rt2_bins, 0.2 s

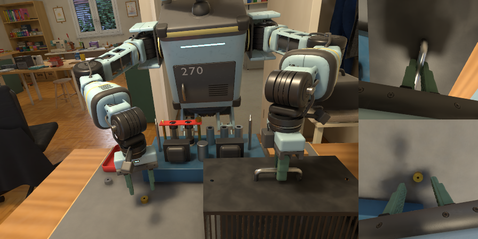R 594 -186 247, 0 0 -100, 33 -95 0, 50. L 637 179 330, 1 1 -100, 100 1 1, 11. Base. Camera 1102 21 691, -90 -14 -41, -11 99 -9

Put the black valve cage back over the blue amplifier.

0 128 128 112 128 128 128 170 128 128 128 128 128 128 255 128 128 128
